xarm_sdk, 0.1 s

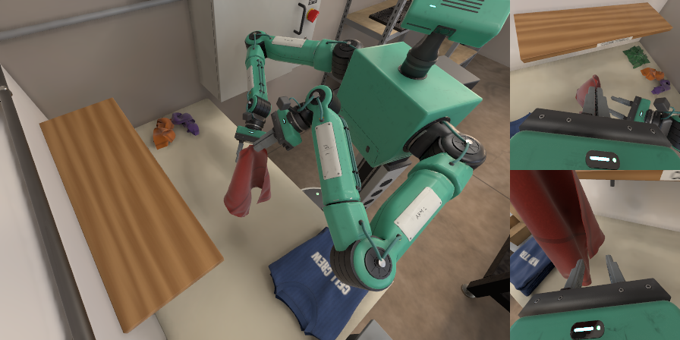R 539 -78 1075, 50 68 -53, 81 -59 0, 42. L 531 13 1257, 73 -15 -67, -21 -98 0, 3. Base. Camera 726 430 1776, -24 -53 -81, -94 35 5
right.set_servo_cartesian([538.8, -77.7, 1075.0, -179.8, -57.8, 53.5])
right.set_gripper_position(321)
left.set_servo_cartesian([531.1, 13.1, 1257.1, -179.6, -47.9, -12.4])
left.set_gripper_position(22)
base.move(0.0, 0.0, 0.0)

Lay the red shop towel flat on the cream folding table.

right.set_servo_cartesian([542.9, -66.9, 1068.1, -179.7, -57.9, 52.9])
left.set_servo_cartesian([531.0, 13.1, 1257.2, -179.6, -47.9, -12.5])
left.set_gripper_position(0)
